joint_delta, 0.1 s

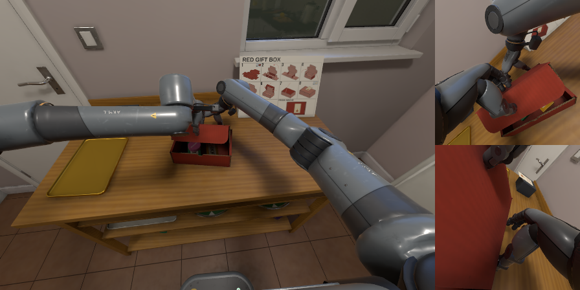R joints 67 23 -49 53 87 -65 -41, 701 -17 904, -3 1 -100, 31 95 0, 90, tips 17 -6 124, 28 100 125, 6 100 125, -17 100 121. L joints 84 58 -81 119 53 -69 81, 580 32 1022, 2 0 -100, -99 14 -2, 40, tips 17 -19 123, 26 -75 125, 6 -76 124, -15 -73 121. Torso joints 650. Base. Head -4 47. Camera 129 -6 1404, 68 -5 -73, -7 -100 0

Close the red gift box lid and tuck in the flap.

R500499500499500500500500t499500500i500499500m500500500r500500500 L488507492517454504522484t500494499i500503500m500502500r500501500 B500500500
